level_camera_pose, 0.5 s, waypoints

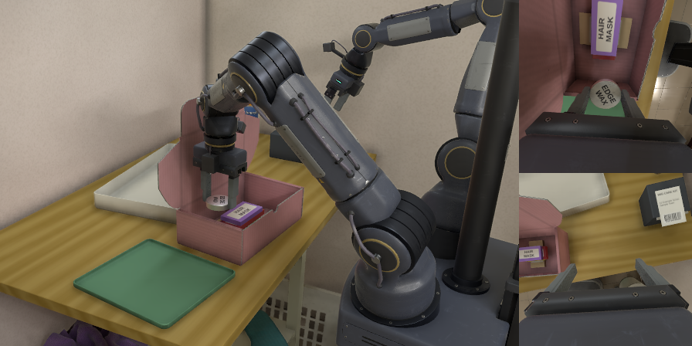R 203 423 1496, -35 91 22, 52 0 85, 110. L -68 538 1161, 0 100 0, 86 -1 -52, 57. Base. Camera 1504, 1 38 93, 100 -4 0
R551606624465591522552500585110 L483635540500600500586499448057 B500500500

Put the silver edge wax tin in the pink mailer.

L496636566500600500586500448054
